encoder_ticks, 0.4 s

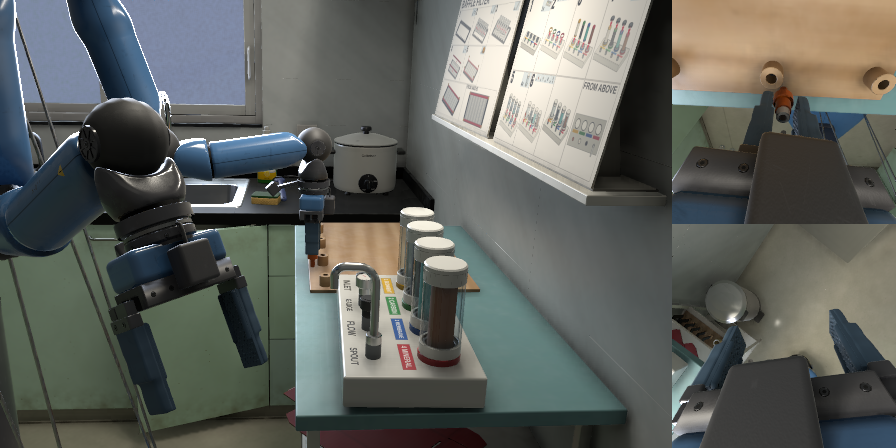R joints 42 -5 126 -1 -93 1, 377 -486 201, 34 -32 -88, -68 -73 0, 94. L joints 11 10 87 0 -97 -18, 489 297 56, 0 0 -100, -12 -99 0, 25. Torso joints 824. Base. Camera 455 -972 486, 6 96 -28, 100 -6 2
2526,1992,3486,2042,986,2055,94,2177,2157,3043,2049,943,1839,25,824,0,0,2048

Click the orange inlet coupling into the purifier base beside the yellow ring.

2526,1992,3486,2042,986,2055,94,2177,2158,3042,2049,944,1839,9,824,0,0,2048
